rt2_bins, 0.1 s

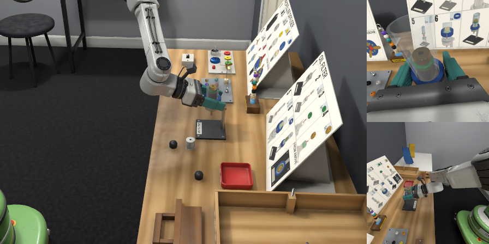R 898 -35 920, 94 -5 -34, -6 -100 0, 64. Base. Camera 624 -1235 1652, 11 82 -56, 99 -12 1

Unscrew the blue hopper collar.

0 124 131 128 128 128 128 84 128 128 128
